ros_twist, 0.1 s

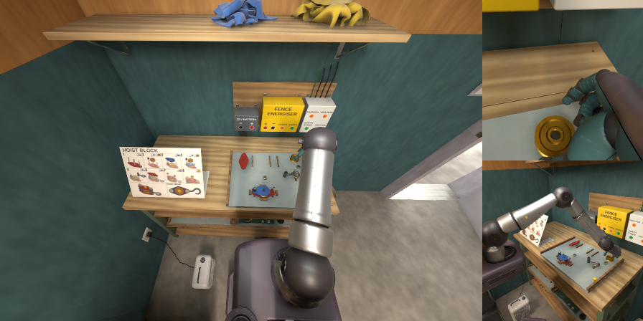R 725 -190 70, 26 40 -88, 83 -55 -1, 49, tips 15 3 124, 15 90 126, 7 44 74, -10 40 66, -22 39 60. Base. Camera 20 155 865, 63 2 -78, 3 -100 0

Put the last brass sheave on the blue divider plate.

twist: {linear: {x: 0.000, y: 0.000, z: 0.000}, angular: {x: 0.00, y: 0.00, z: 0.00}}
gripper: {position: 0.049}
thumb: {thumb_x: 0.000, thumb_y: 0.000, thumb_z: 0.000}
index: {index_x: 0.000, index_y: 0.000, index_z: 0.000}
middle: {middle_x: 0.000, middle_y: 0.000, middle_z: 0.000}
ring: {ring_x: 0.000, ring_y: 0.000, ring_z: 0.000}
little: {little_x: 0.000, little_y: 0.000, little_z: 0.000}
cmd_vel: {linear: {x: 0.000, y: 0.000}, angular: {z: 0.00}}
